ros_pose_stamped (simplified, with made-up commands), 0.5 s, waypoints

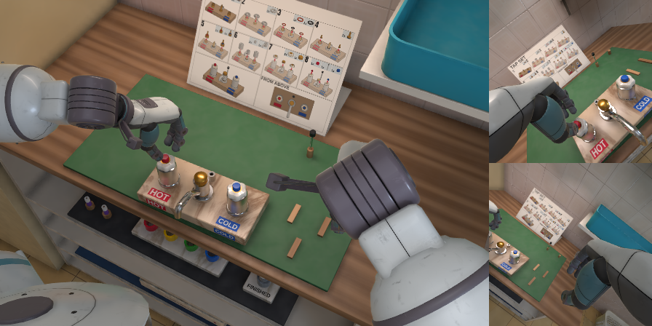R 620 -52 366, 1 0 -100, 88 47 0, 42, tips 21 27 153, 30 89 155, 5 90 155. L 556 379 153, 0 -1 -100, -99 -16 0, 21, tips 21 -36 153, 34 -77 154, 9 -79 154. Base. Camera 236 -276 1043, 38 46 -80, 76 -65 -1
right_pose: {position: {x: 0.6198, y: -0.0524, z: 0.3660}, orientation: {x: 0.513, y: 0.859, z: 0.000, w: 0.003}}
right_gripper: {position: 0.0418}
right_thumb: {thumb_x: 0.0214, thumb_y: 0.0271, thumb_z: 0.1531}
right_index: {index_x: 0.0300, index_y: 0.0890, index_z: 0.1549}
right_middle: {middle_x: 0.0053, middle_y: 0.0896, middle_z: 0.1547}
left_pose: {position: {x: 0.5560, y: 0.3793, z: 0.1532}, orientation: {x: 0.761, y: -0.648, z: 0.003, w: 0.002}}
left_gripper: {position: 0.0210}
left_thumb: {thumb_x: 0.0213, thumb_y: -0.0364, thumb_z: 0.1529}
left_index: {index_x: 0.0338, index_y: -0.0771, index_z: 0.1543}
left_middle: {middle_x: 0.0087, middle_y: -0.0785, middle_z: 0.1541}
base: {forward: 0.0000, left: 0.0000, turn_left: 0.000}

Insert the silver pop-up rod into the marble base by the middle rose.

right_pose: {position: {x: 0.6198, y: -0.0526, z: 0.3659}, orientation: {x: 0.511, y: 0.859, z: 0.002, w: 0.004}}
right_gripper: {position: 0.0420}
right_thumb: {thumb_x: 0.0220, thumb_y: 0.0269, thumb_z: 0.1532}
right_index: {index_x: 0.0291, index_y: 0.0882, index_z: 0.1549}
left_pose: {position: {x: 0.6036, y: 0.3551, z: 0.1873}, orientation: {x: 0.761, y: -0.649, z: 0.003, w: 0.001}}
left_gripper: {position: 0.0223}
left_thumb: {thumb_x: 0.0214, thumb_y: -0.0360, thumb_z: 0.1529}
left_index: {index_x: 0.0336, index_y: -0.0785, index_z: 0.1545}
left_middle: {middle_x: 0.0087, middle_y: -0.0794, middle_z: 0.1542}
base: {forward: -0.0002, left: 0.0000, turn_left: 0.000}
